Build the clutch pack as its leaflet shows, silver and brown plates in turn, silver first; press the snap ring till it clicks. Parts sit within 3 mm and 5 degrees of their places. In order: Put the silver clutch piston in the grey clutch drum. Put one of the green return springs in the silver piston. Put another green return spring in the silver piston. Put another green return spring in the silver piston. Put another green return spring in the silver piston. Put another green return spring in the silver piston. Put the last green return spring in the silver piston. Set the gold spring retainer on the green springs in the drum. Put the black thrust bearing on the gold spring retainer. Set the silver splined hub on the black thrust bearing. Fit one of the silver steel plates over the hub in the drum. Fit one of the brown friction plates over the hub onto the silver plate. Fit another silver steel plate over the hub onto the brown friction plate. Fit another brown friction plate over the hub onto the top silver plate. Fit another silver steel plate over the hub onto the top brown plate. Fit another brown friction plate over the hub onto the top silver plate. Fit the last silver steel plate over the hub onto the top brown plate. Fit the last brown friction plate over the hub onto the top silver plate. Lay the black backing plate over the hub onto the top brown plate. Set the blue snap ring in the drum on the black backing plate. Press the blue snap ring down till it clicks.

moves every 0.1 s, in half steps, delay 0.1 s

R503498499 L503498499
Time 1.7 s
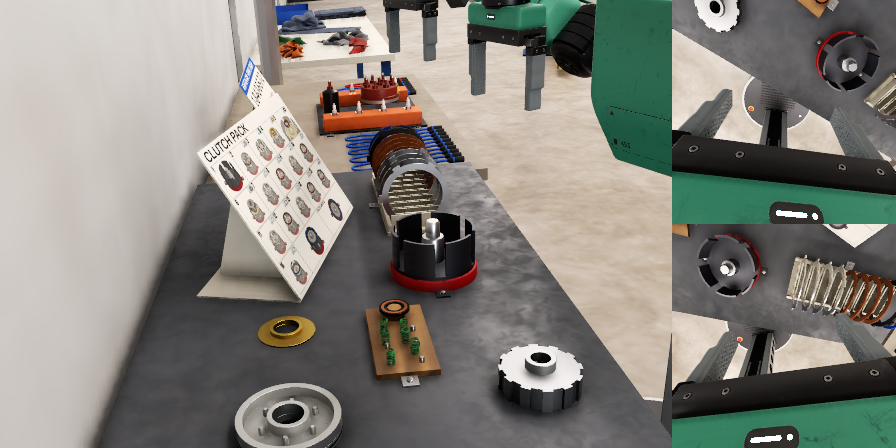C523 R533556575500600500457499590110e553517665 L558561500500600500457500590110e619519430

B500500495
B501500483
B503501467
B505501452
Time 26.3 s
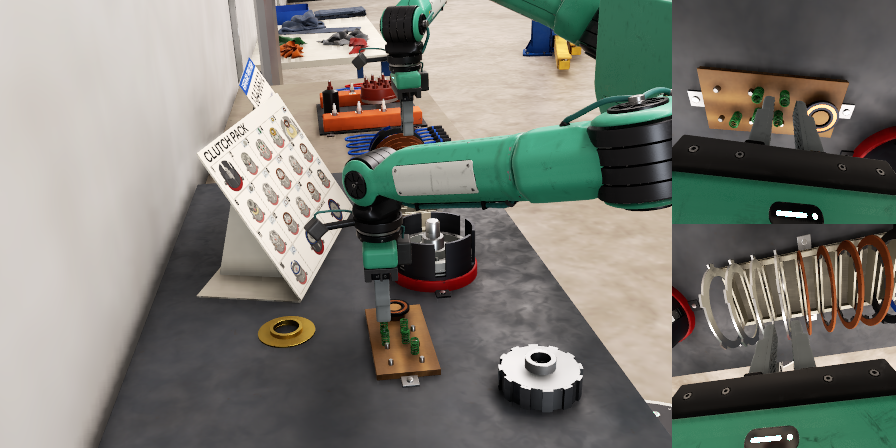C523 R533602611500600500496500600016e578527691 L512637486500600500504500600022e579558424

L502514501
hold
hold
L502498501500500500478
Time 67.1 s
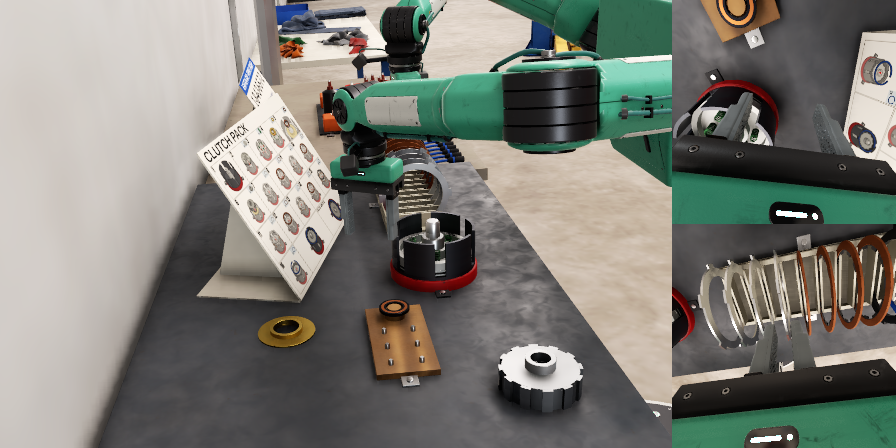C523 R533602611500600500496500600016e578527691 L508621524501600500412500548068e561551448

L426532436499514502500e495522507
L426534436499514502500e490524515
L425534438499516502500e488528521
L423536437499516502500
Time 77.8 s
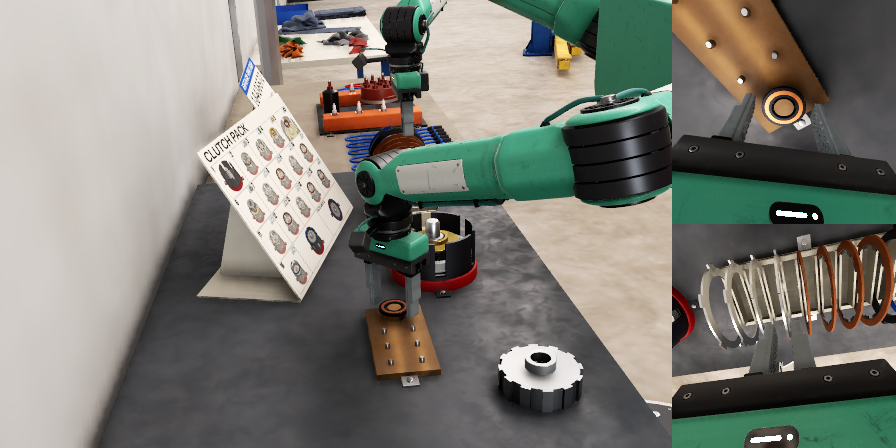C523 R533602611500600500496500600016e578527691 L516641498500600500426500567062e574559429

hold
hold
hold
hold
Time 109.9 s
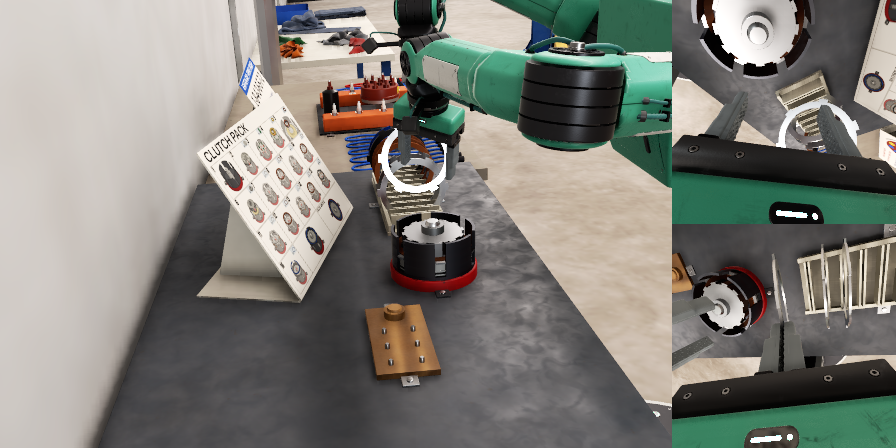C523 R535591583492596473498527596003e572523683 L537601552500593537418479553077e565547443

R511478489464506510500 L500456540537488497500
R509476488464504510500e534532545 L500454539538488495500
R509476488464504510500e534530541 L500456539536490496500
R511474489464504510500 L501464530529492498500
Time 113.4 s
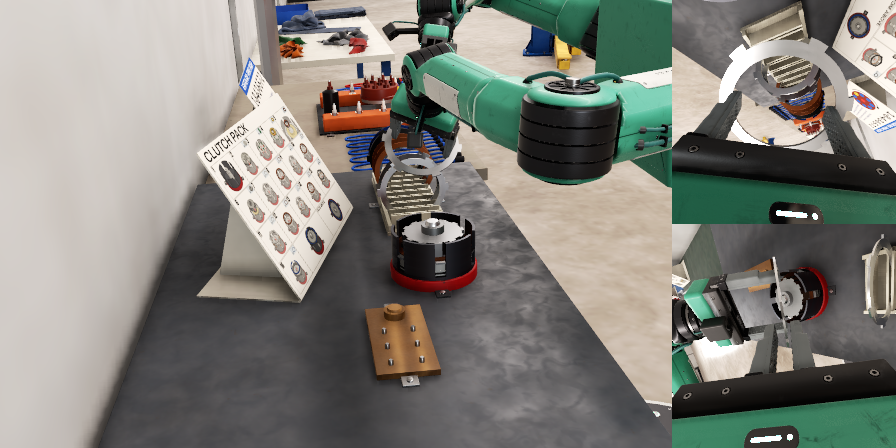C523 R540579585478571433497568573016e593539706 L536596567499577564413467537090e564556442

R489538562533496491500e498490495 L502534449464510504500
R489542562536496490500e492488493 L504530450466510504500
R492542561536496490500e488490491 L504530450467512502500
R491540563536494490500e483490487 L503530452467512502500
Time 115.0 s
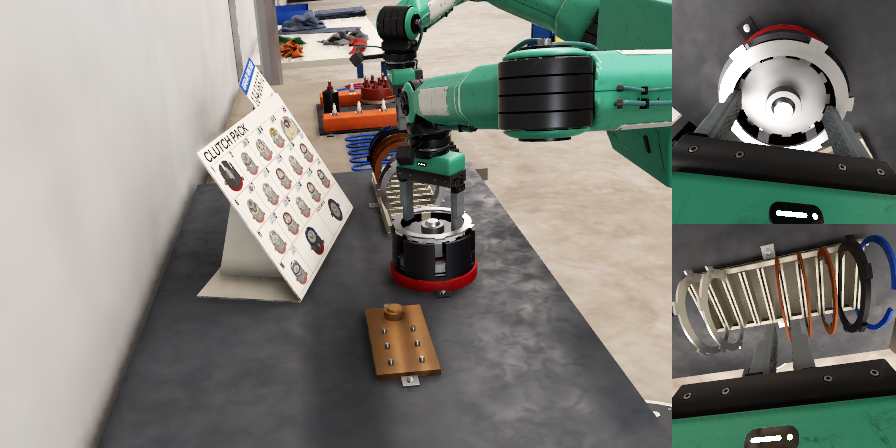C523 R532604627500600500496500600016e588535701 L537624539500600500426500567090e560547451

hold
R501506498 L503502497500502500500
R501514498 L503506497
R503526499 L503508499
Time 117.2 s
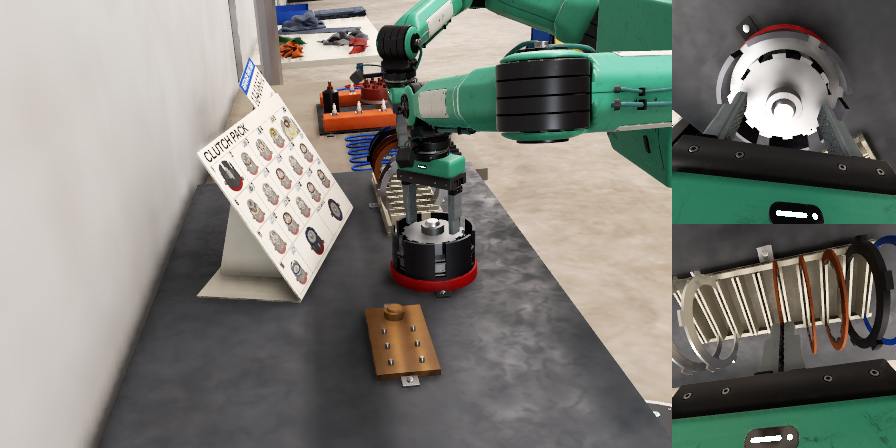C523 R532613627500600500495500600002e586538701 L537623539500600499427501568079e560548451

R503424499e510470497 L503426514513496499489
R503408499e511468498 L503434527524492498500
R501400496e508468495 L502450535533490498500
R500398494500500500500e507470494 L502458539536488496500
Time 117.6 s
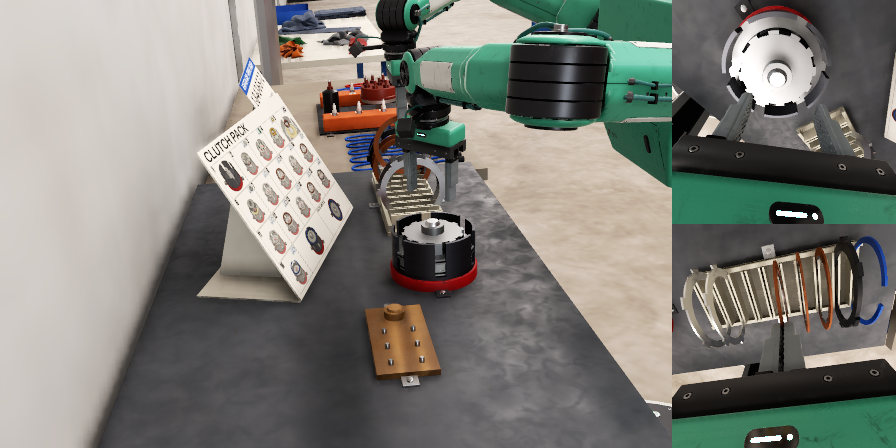C523 R532596628500600500496500600002e589533701 L537609543501599512424493565068e562543448

R502406488497500501500e505468491 L500460539536488496500
R505428474490502503500 L502458539537488497500
R509454460481502506500 L502456539537488497500
R511480442474502507500 L502456539537488497500
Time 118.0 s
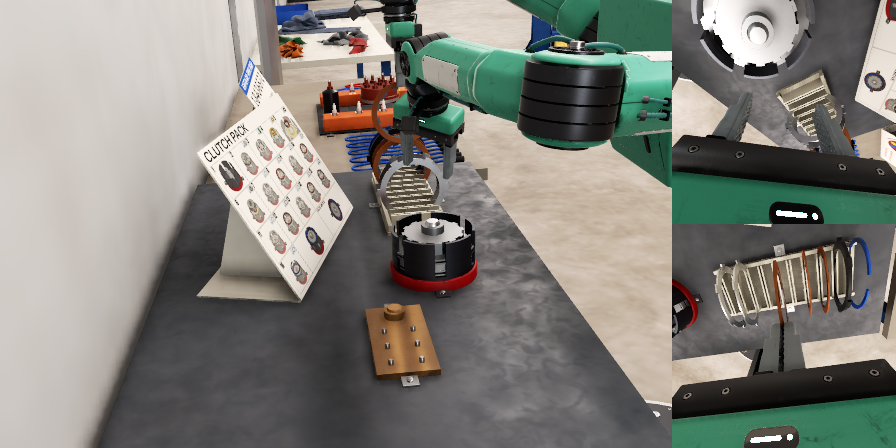C523 R532579624499600495496505600002e591527700 L537601552501593537419479554068e565547443

R511498431469504510500 L500456540537488497500e509522482
R511506425466506511500 L500456540538488495500e508522484
R512508423464506510500 L500456539536488496500
R514508424464504510500e498520506 L501464530530492499500
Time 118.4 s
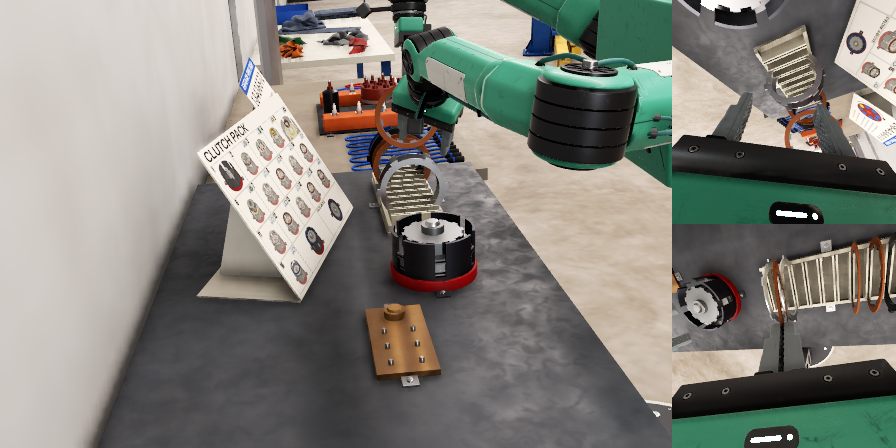C523 R534579610492596473498527596002e591530702 L537592561499580561414469539068e567551439

R512506423464504510500e498518506 L501474520522494500500
R512506423464504510500e494520504 L501484509513496499500
R512506423464504510500e492522503 L503494503
R514506424462504509500e489522500
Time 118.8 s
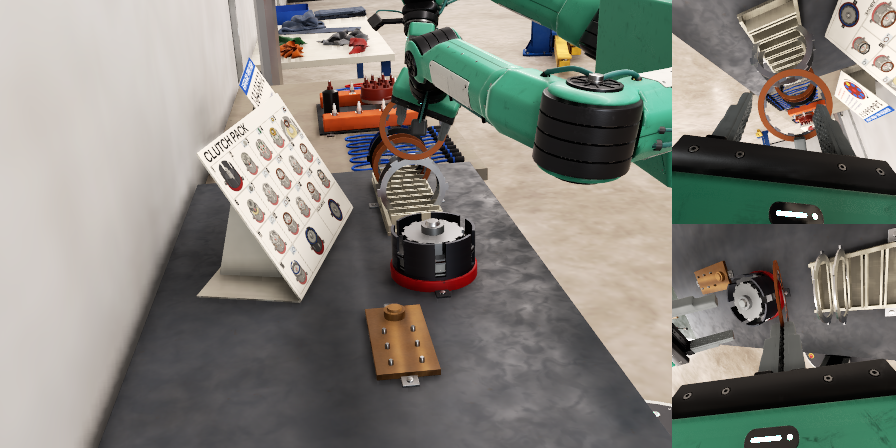C523 R536581594485585450498551586002e591534703 L536587564497571571412465531068e568555437

R512506428464506510500
R511502442471504508500
R509502459480502507500
R506500479
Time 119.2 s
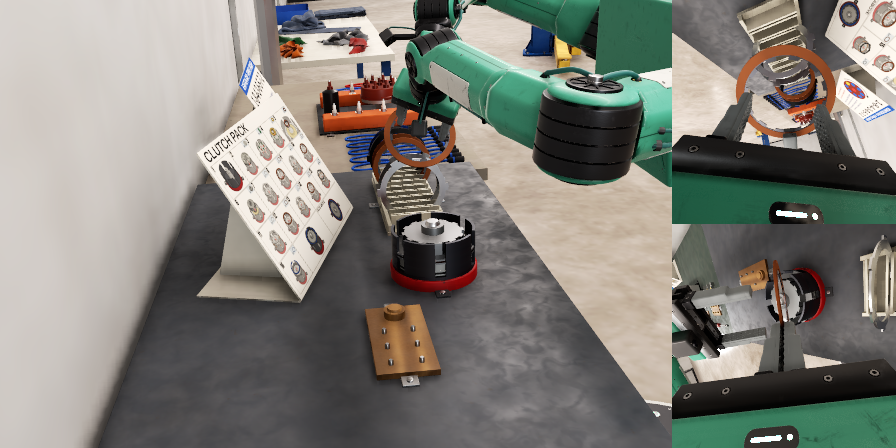C523 R539582580478571433497568573002e589537703 L536587565497571571412465531068e568555437

R503498493496500500500
hold
hold
L502504507
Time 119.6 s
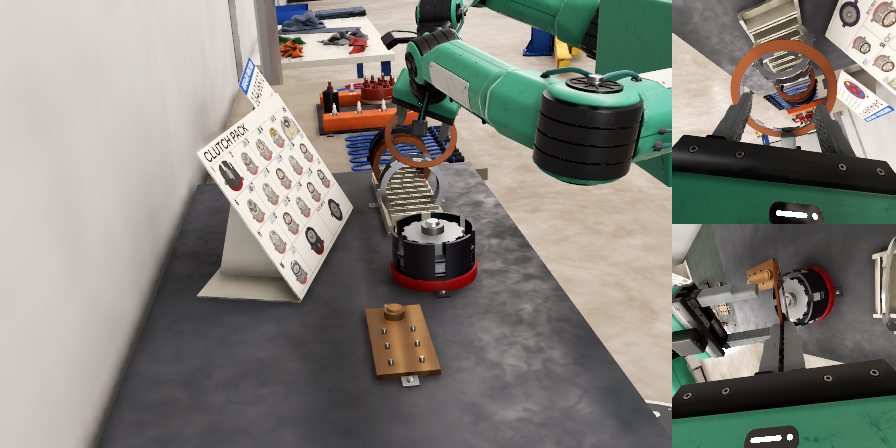C523 R539582579478568430497571571002e588538703 L536587565497571571412465531068e568555437

L503512514499502502500
L502520522
L502524524
L502520522502500501500
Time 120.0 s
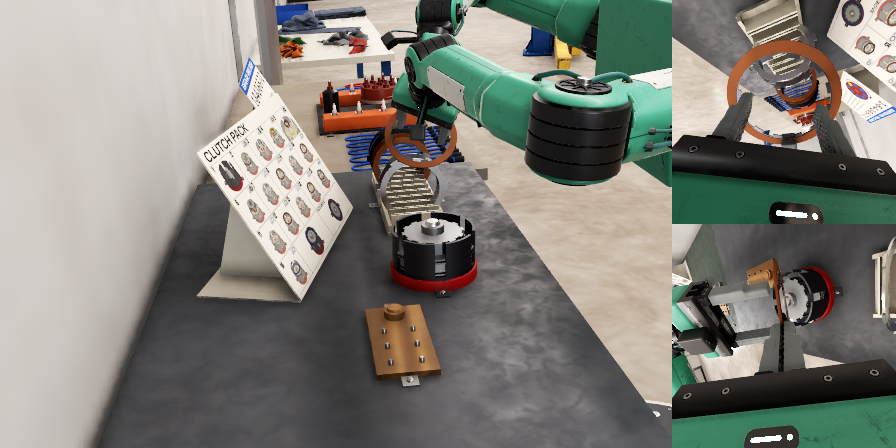C523 R539582579478568431497571571002e588538703 L536591568497571571412464532068e566556439

L501512513502500501516
R503498497 L502504505
hold
hold
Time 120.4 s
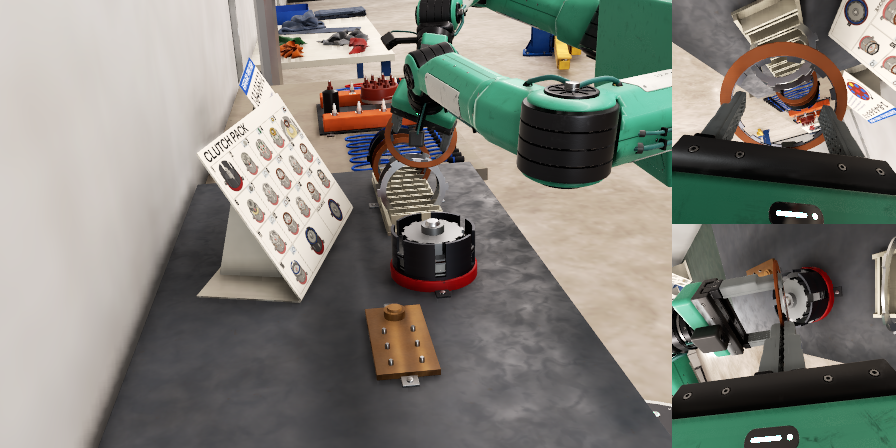C523 R539582579478568431497571571002e588538703 L536593571497570571412464532081e564557442

hold
hold
R503498499499500502514
hold
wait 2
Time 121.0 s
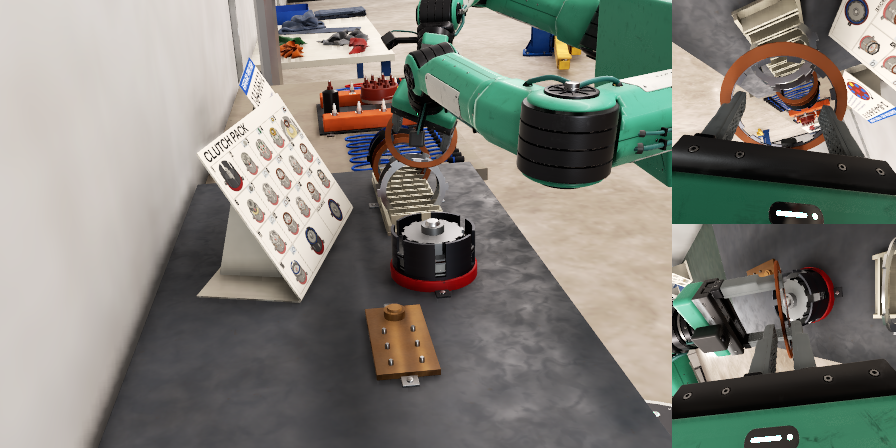C523 R539582579477568430496571571016e588538703 L536593571497570571412464532081e564557442

R506492507 L502502494497502501500
R510476523 L501508485490502503500
R511476532507500498500 L504516474482504502500
R507492533517498494500 L506526462473508503500
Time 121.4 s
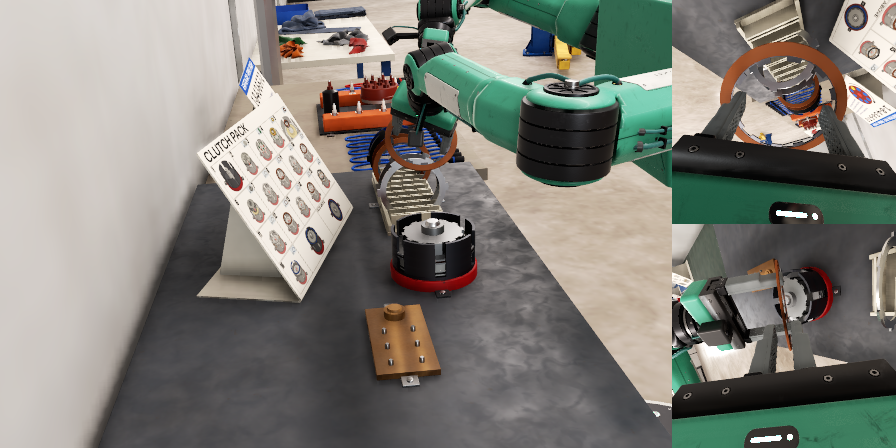C523 R540579582477568431497571571016e591539705 L536595569497573568413465535081e564557442

R498516523526496493500 L504532455467510502500
R492532514533496491500e466470470 L501534451467510502500
R489540511536496490500e460466465 L502534449467510502500
R491540512536496490500e457468460 L504532450464512504500
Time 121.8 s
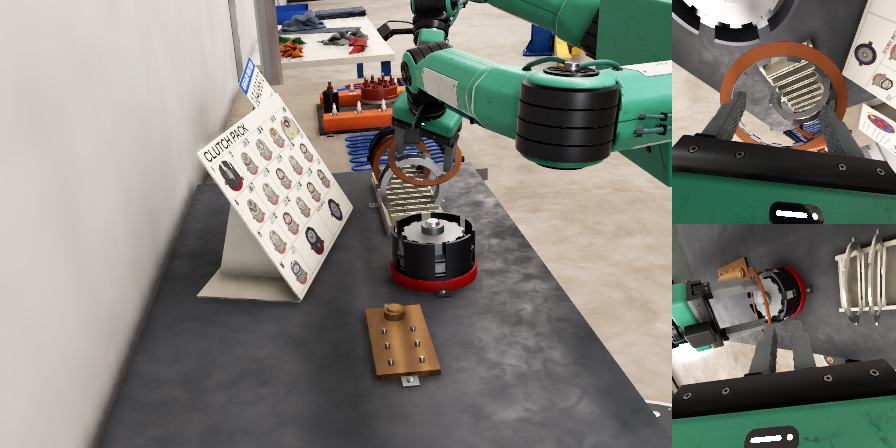C523 R539584587483582445498555583016e589536703 L537602560500587550416473548081e564553443

R492540514533496491500e457472456 L504530450464512504500
R492538514533496491500 L503530452466510504500
R492538514535494492500 L503530452467510502500
R491538514536494490500 L502530449465510502500e492476521
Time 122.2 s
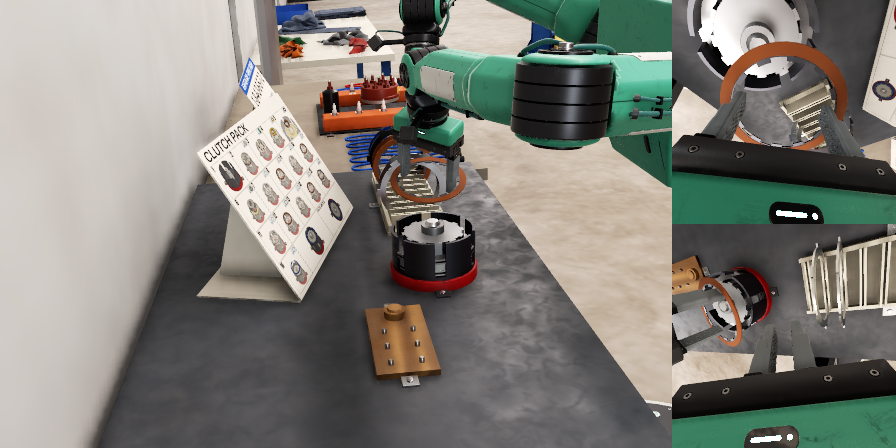C523 R536592590490594466498534594016e581530694 L537609550501596527421484560081e563548445

R491538514536496490500 L501532451467510502500
R491536514535496492500 L503532458471508504500
R493532512531496492500 L503534469478506502500
R496522509524498494500 L503538480487504501500
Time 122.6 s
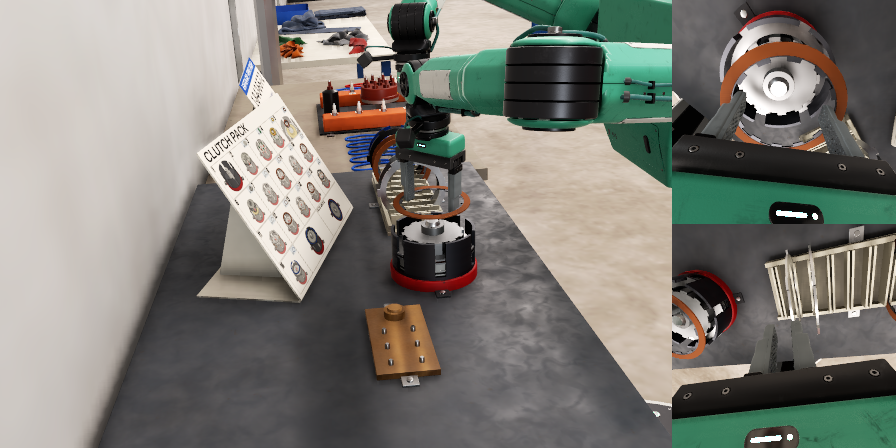C523 R534600593497600491496509600016e572525684 L537616541500600504426497567081e562544449

R498514506514498497500e481490471 L504536491493502502500
L503528497
L502514501
R504498500 L502506501
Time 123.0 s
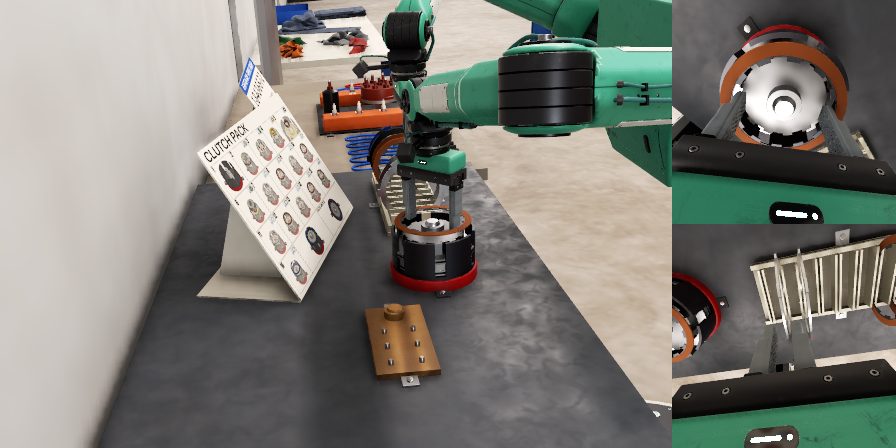C523 R533603594500600500495500600016e568523678 L537623539500600500427500568081e560546451

hold
L503498499
hold
R503506499 L503500499
R503518499 L503504499
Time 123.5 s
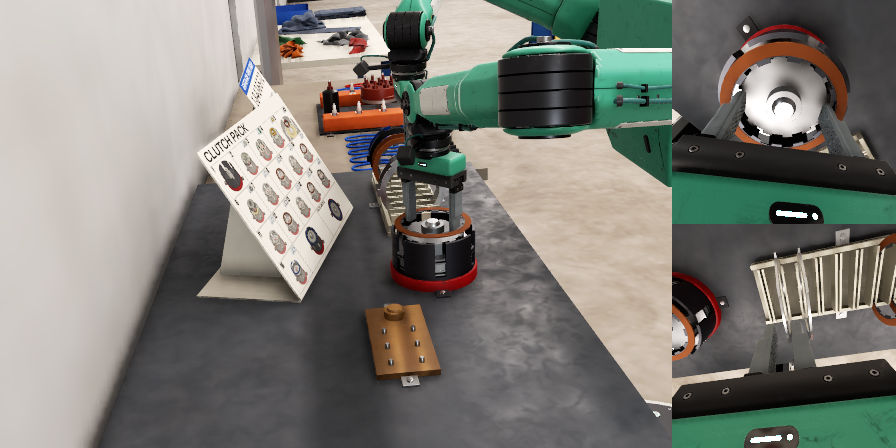C523 R533603594500600500495500600016e568523678 L537624539500600500426500568081e560547451

R503530499 L503508499
R503536499 L501508498
R503534499 L501508498
R503526499 L503506499
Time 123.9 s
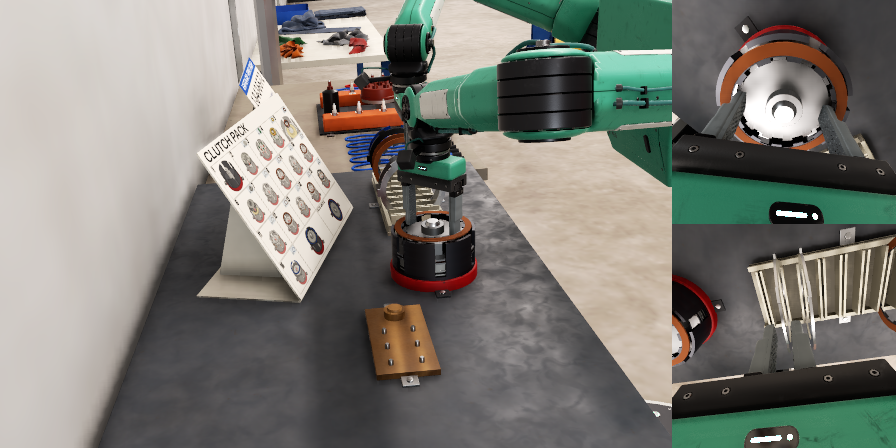C523 R533610594500600500495500600016e566526677 L537625539500600500426500568081e560547451

R503516499
hold
hold
hold
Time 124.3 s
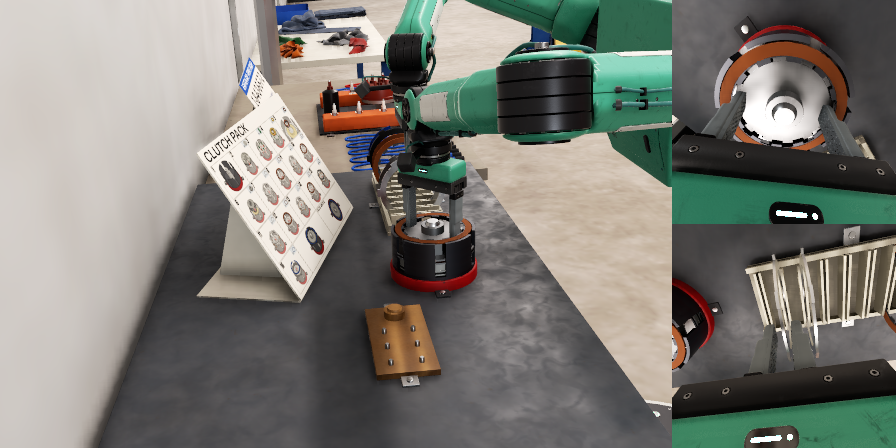C523 R533613594500600500495500600016e565528677 L537626539500600500427500568081e560548451

hold
hold
L502498501
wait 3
R502498501500500500484 L503498499500500500490
hold
L501498498500500500497
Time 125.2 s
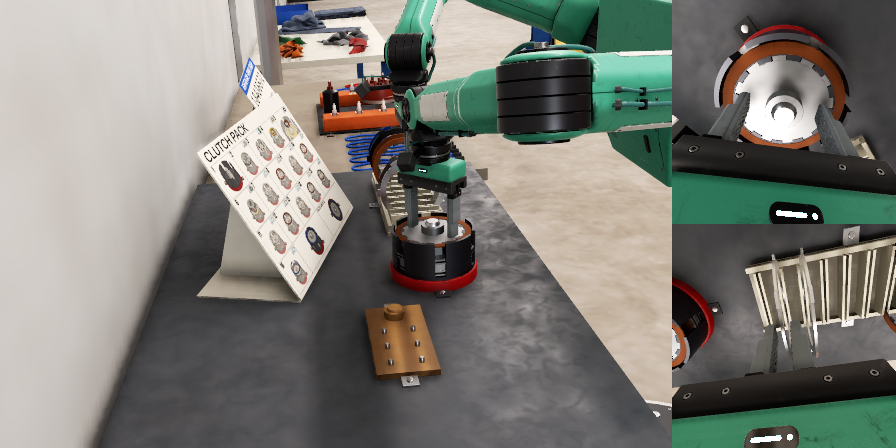C523 R533613594500600500495500600004e565528677 L537626539500600500427500568071e560548451

hold
hold
hold
R503486499 L504476501
R503470499 L504452501502500501500
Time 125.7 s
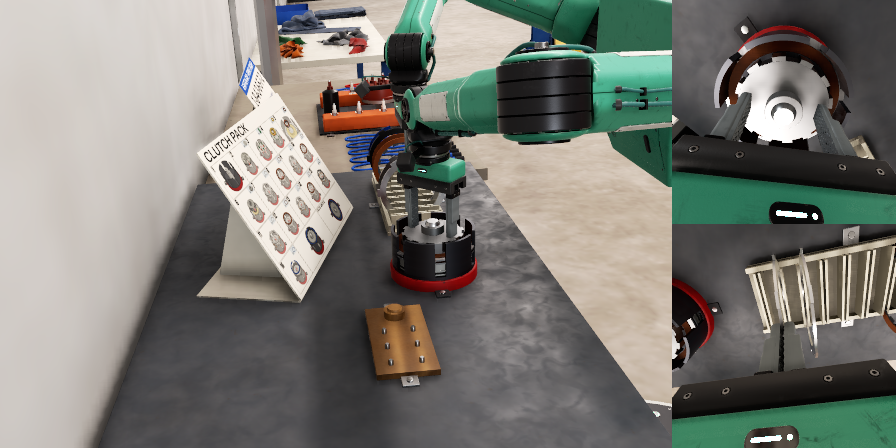C523 R533613594500600500495500600003e565528677 L537626539500600500426500568070e560548451

R503444499e511474498 L503432508506498500500
R503424497e517466500 L503426514513496499507
R503422493493502502500e522474510 L503434527525494497500
R505434487483502504500 L502450535531490497500
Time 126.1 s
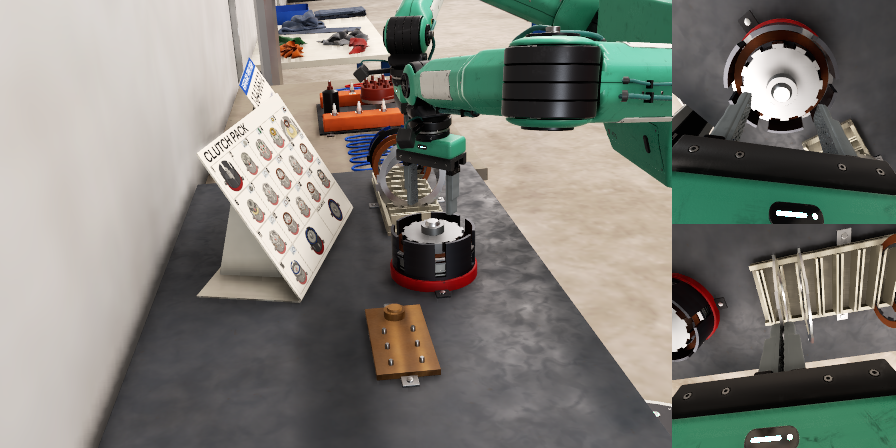C523 R533603594500600500495500600003e568523678 L537614540500600504426497567076e562543449

R507454481476504508500 L502458541536488496500e511512476
R508470478469504510500 L501458543536488496500
R509478476464504510500 L501456543537488497500
R512478475464504510500 L502456541538488495500
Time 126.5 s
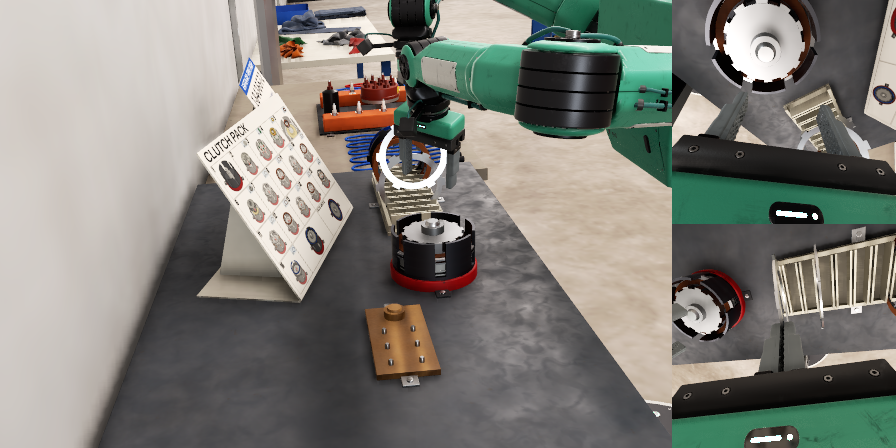C523 R534593591495598483497517599003e574523685 L537604549501596528421483558077e565545444

R512478475464506510500 L502456539537488497500
R510478474464506510500 L502456539537488497500
R509476476464504510500e528530534 L502454541537488497500
R509476476464504510500e527528531 L500456539536490496500
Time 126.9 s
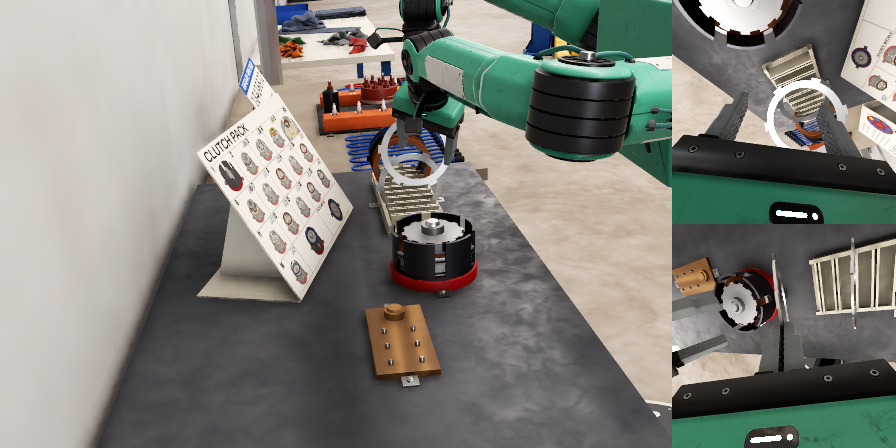C523 R536589585487590458499542591003e580530694 L537595557499585553415471545077e567550439

R509474476464504510500e527530531 L501464530529492496500
R509476476464504510500 L500474522520494497500
R510480480471504508500 L502484511511496500500
R509484486479504505500
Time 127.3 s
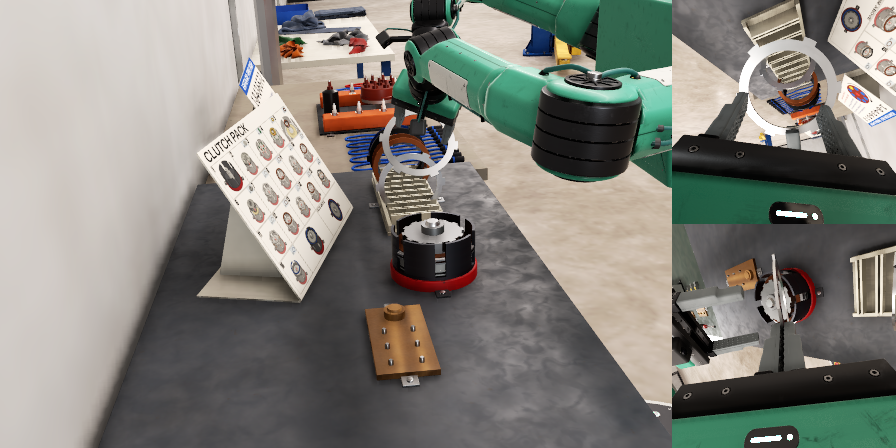C523 R538584580480575437497564577003e586536700 L536588564498572569412466533077e568554438

L503498499502500501500
hold
hold
hold
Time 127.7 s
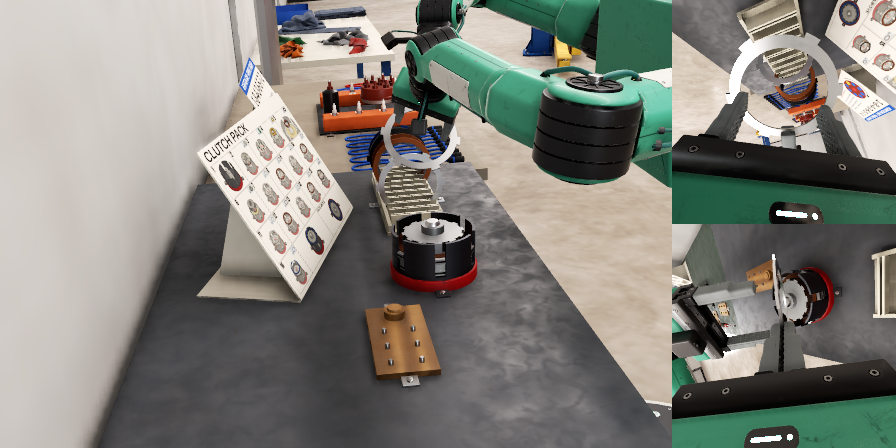C523 R539582579477569431497571571003e588539702 L536587565497571571412465532077e568555437

R503496499499500502500
hold
hold
L504500501
hold
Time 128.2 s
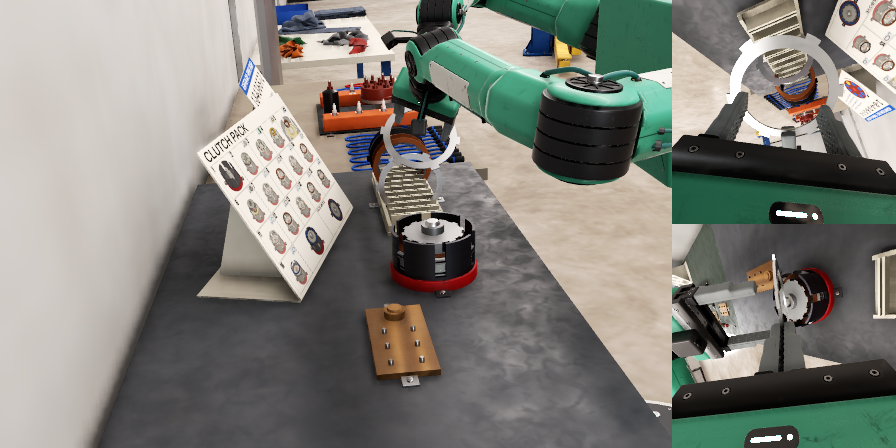C523 R538582579477568431497571571003e588539703 L536587565497571571412465532077e568555437

hold
hold
L502506505
L501514513
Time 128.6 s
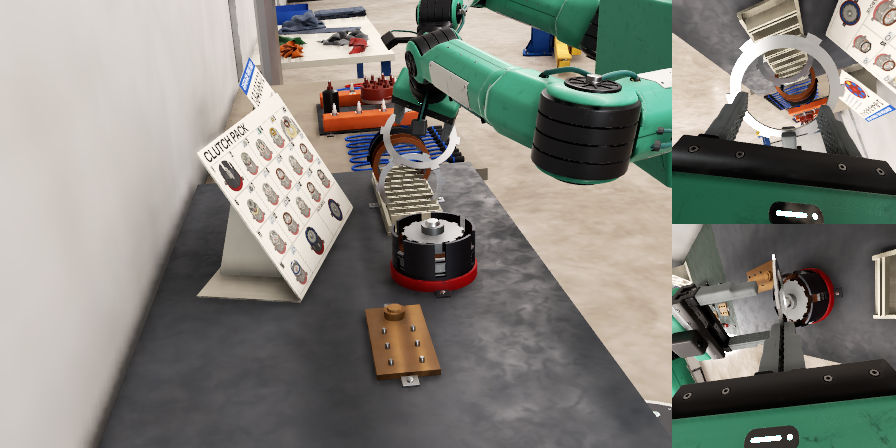C523 R538582579477568431497571571003e588539703 L537587565497571571412464532077e568555437

L501520520
L500522523
R503498499 L501518520
L501512513502500501516e493500512
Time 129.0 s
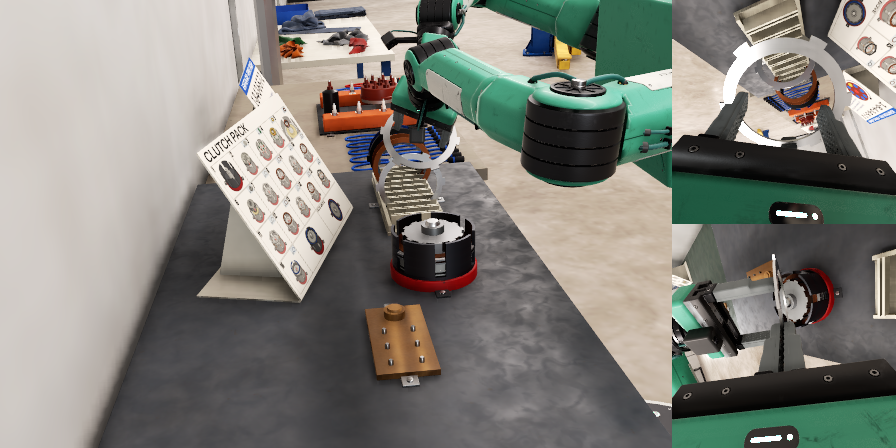C523 R538582579477568431497571571003e588539703 L536592570497571571412465532077e565556441

Re497498497 L502506505e498500506
L502500501500500500500
hold
hold
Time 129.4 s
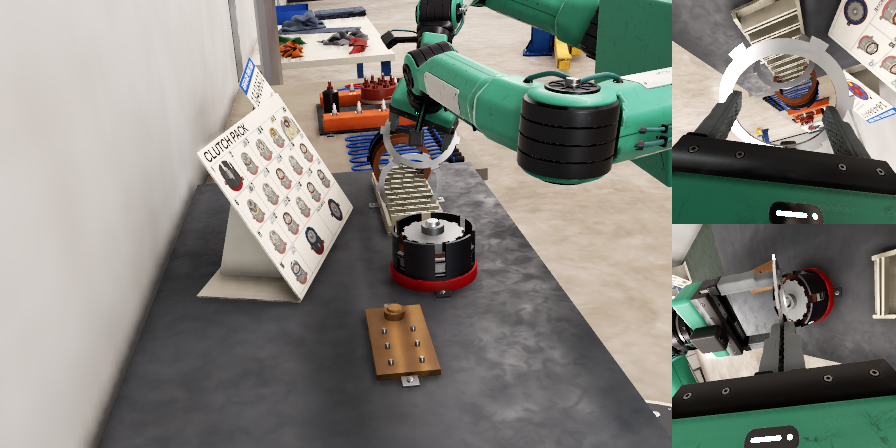C523 R538582579477569431497570571003e588538702 L536593571497570571412464532090e564556442

hold
hold
R503496497500500500513
hold
hold
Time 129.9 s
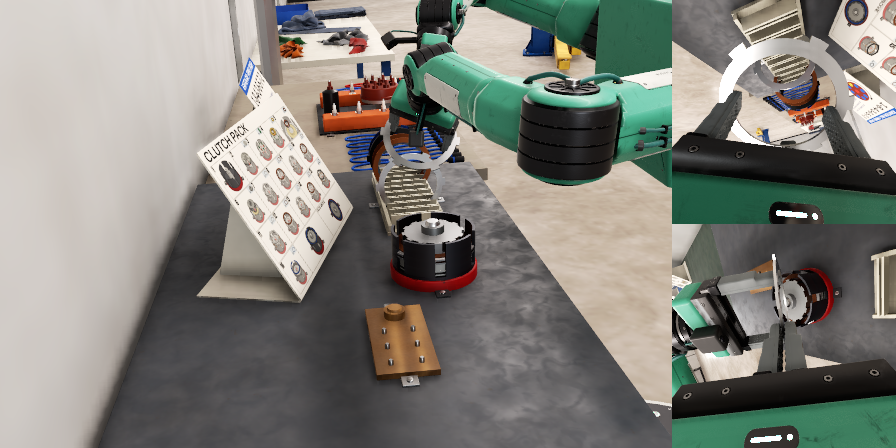C523 R538582579477569431497570571015e588538702 L536593571497570571412465532090e564557442

R503500499
R505492508 L502500494497500501500
R510476525 L503506486491502501500
R511476545507498498500 L505516474482506502500
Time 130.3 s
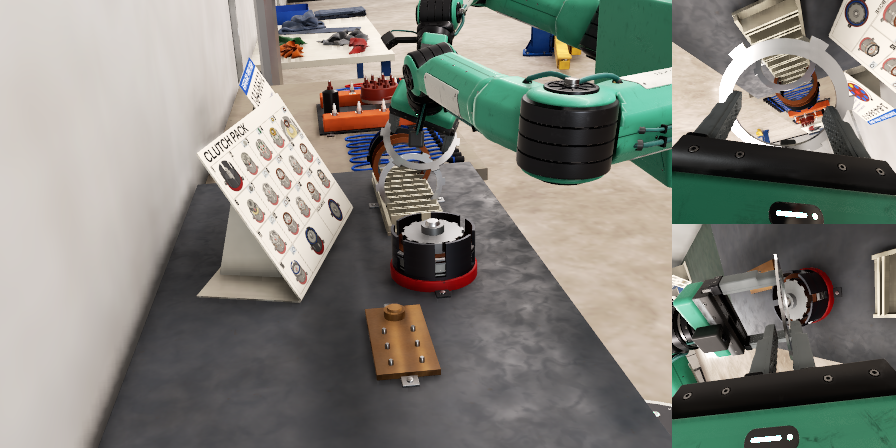C523 R539582579477569431497570571016e588538703 L536594571497571570412465532090e564556442

R506494562517496496500 L505526463473510503500
R498518572524496492500 L504532455469510503500
R491534574531496490500e512496507 L503534452467510502500
R489540573535496492500 L501532451467510502500
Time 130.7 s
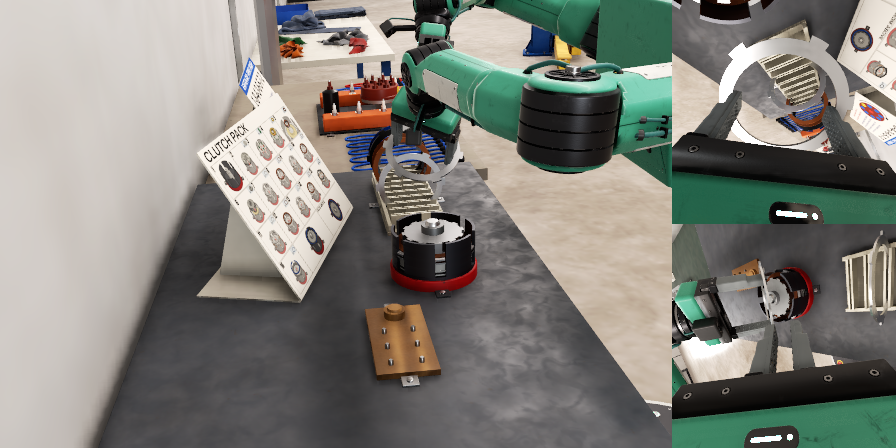C523 R539580592480576438498563578016e595540707 L537599564500582557415470543090e564553443

R489542573536496490500 L504532450466510504500
R491542576536496490500 L504530450466510504500
R488542577536496490500 L504530450464512504500
R488542577536496490500e488492491 L502532449464512504500
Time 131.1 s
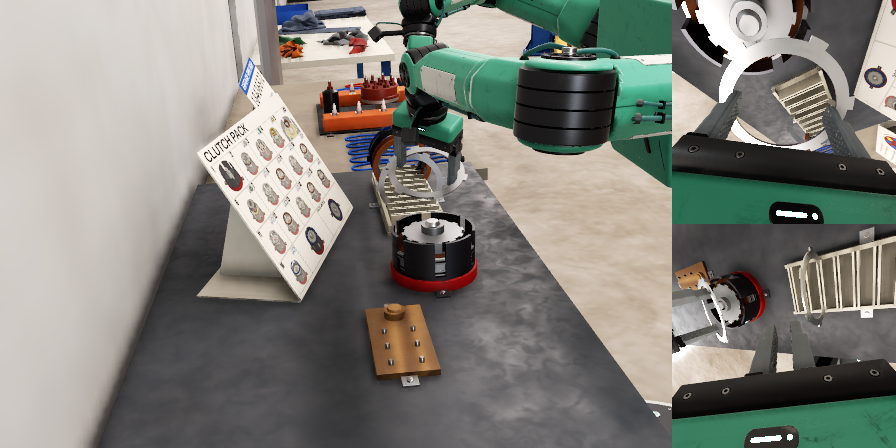C523 R537589607488590458498542591016e596540708 L537606554501593536419480555090e564548445

R488542577536496490500e486488491 L504530450467510502500e494476521
R488540577538496491500 L503530452469510503500
R491538576538494491500 L503530458471510504500
R492532567533496493500 L503536469478506502500
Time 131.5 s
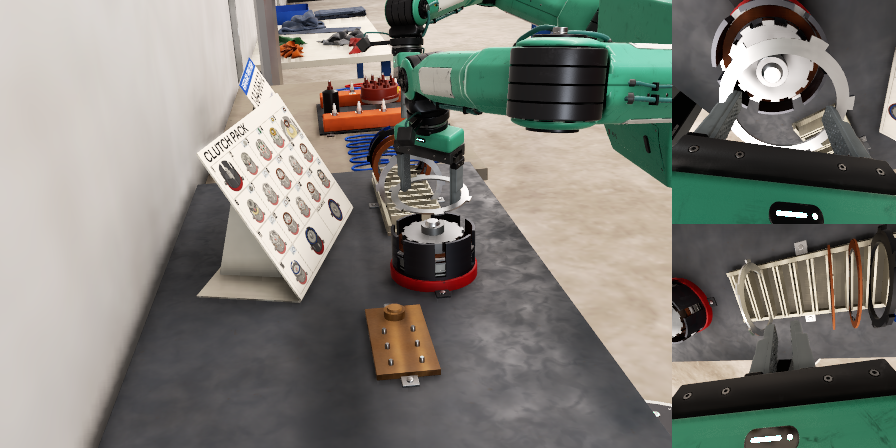C523 R533598624495598481498518598016e595539707 L537613543501599512424493565090e562543448

R492524550524498494500 L503538480487504501500
R495514530514498497500 L502536488494502500500
R500506511507498498500 L502528494
L503516499
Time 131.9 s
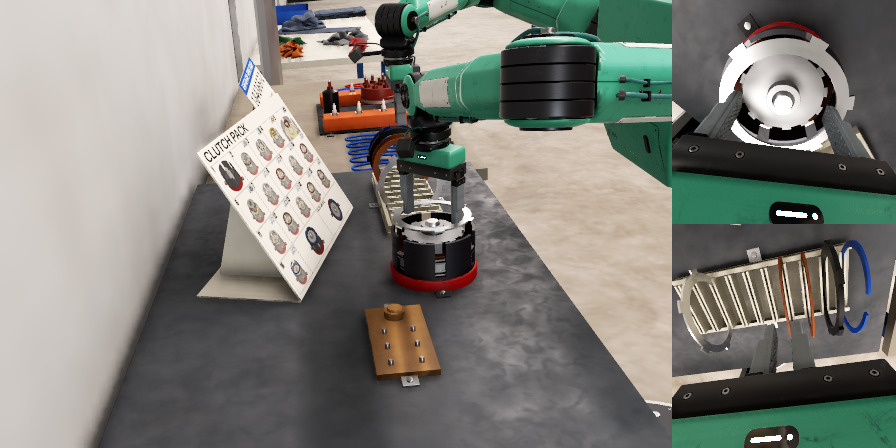C523 R531604635500600498495502600016e593539706 L537621539500600500427500568090e561545451

hold
hold
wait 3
L501496496
hold
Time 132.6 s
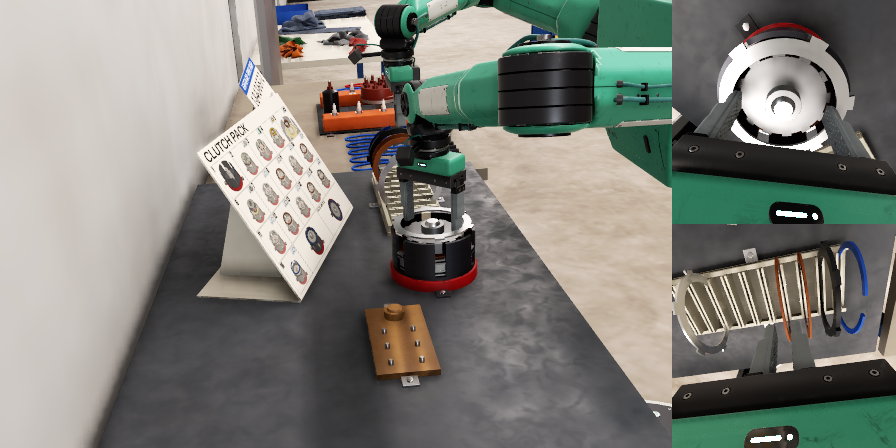C523 R531604636500600500495500600016e593539706 L537624539501600500426500568090e560546451

hold
hold
R501504498 L503502499499500502500
R501514498 L503504499
R503526499e491500495 L503508499
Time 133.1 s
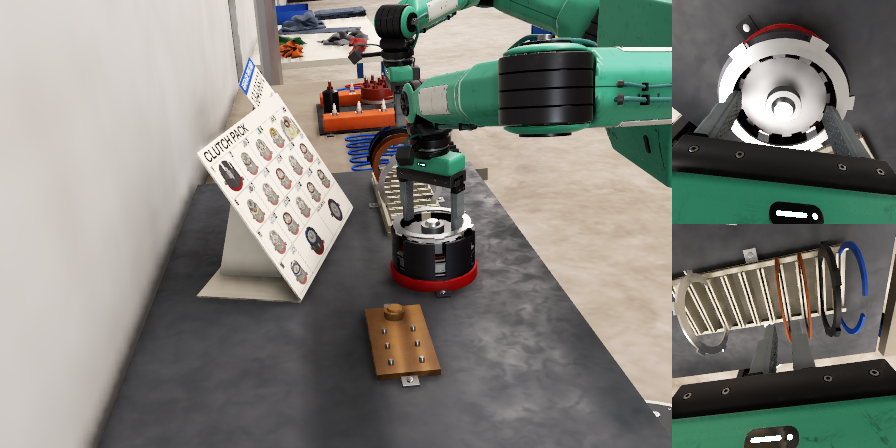C523 R531604636500600500495500600016e593539706 L537624539500600500426500568090e560546451

R503530499 L503508499
R501528498 L503506497
R501526498 L503504497
R503520497
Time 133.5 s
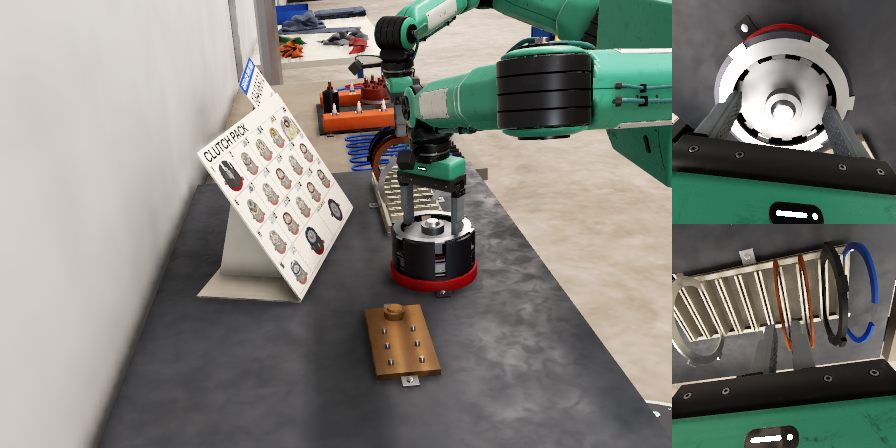C523 R531611636500600500495500600016e592540705 L537626539500600500426500568090e560547451

R503512499
R503504499
hold
hold
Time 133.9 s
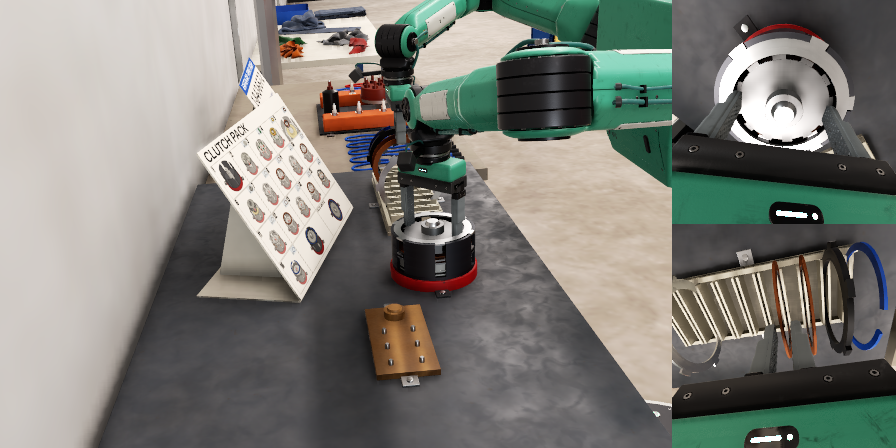C523 R531614636500600500495500600016e591541705 L537626539500600500426500568090e560547451

hold
R501498498502500501484 L503498499500500500490
hold
hold
hold
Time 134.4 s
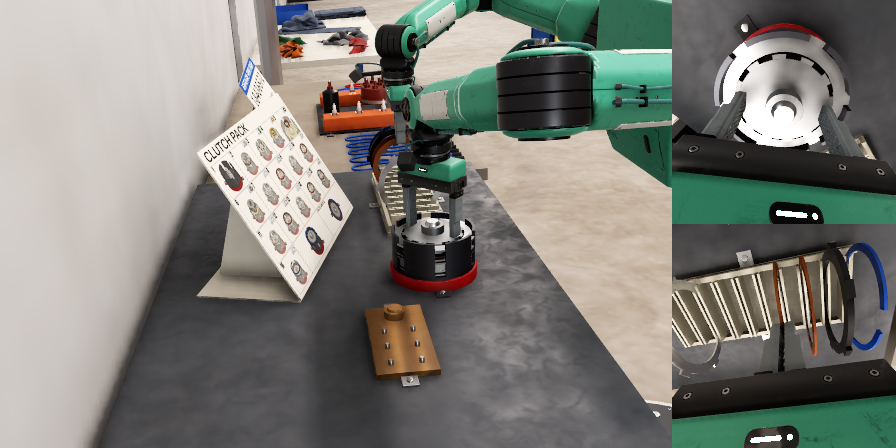C523 R531614636500600500495500600003e591541705 L537626539500600500426500568080e560547451

hold
hold
R503486499 L503476499
R503470499 L503452499
R503444497 L502432505506498500500
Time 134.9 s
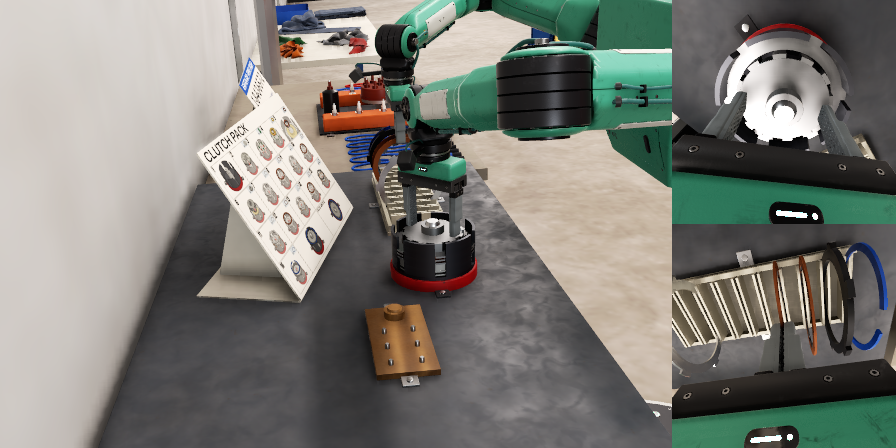C523 R531614636500600500495500600002e591541705 L537625539500600500426500568080e560547451

R503424497 L503426514515496499488e514472486
R503408497e508468497 L503436525524492498500
R501398498e507464494 L502448535531490497500
R502398494498500499500e505466493 L500458539536490496500
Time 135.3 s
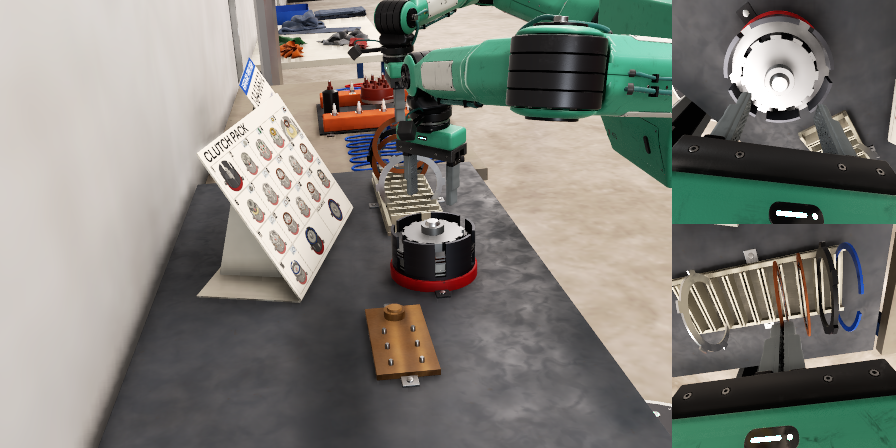C523 R531599636500600500495500600002e593537705 L537611542500600509424494565068e563541448

R502406488496502500500e501472492 L500460540537488497500
R505428470490502503500e500480494 L500458540537488497500
R508454452483502506500e498490495 L502456541537488497500
R510480433474504507500e496502499 L502456539537488497500
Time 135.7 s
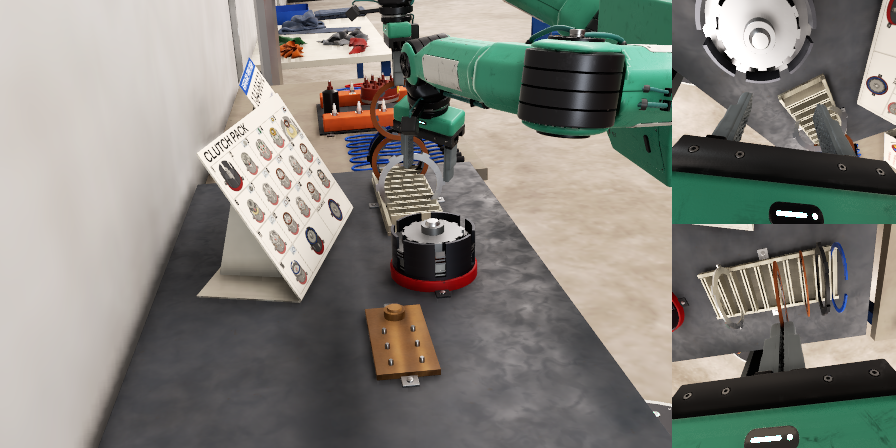C523 R531580633499600496496504600002e595531704 L537602551501594535419480555068e565545443

R511496419469504510500e496508500 L502454539536488496500
R514506411464504510500e496512500 L500456539536488494500
R513508409464504510500 L500456539536490496500
R512508411464504510500 L499464530530492499500
